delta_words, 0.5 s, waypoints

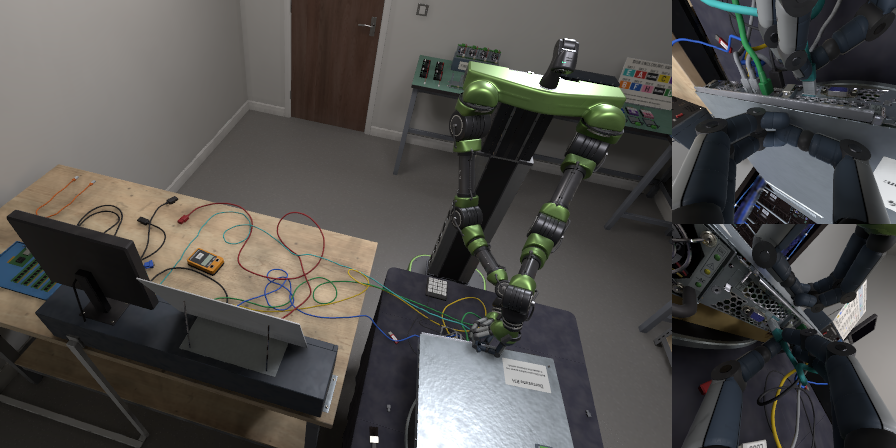R 594 1204 670, -76 -1 -65, -39 -79 47, 4, tips 0 -10 146, 12 6 144, -12 16 146. L 568 1169 620, -55 83 -11, 78 45 -44, 0, tips 0 1 125, 12 -3 126, -12 -2 129. Base. Camera 2107, 6 70 71, 100 -8 0

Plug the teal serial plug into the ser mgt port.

R left 2 down 1 near 8 tipaway 0 close 4t500514494i500479488 L right 1 down 8 tipaway 0 open 1t500498499i500503502m500502498 B500500500
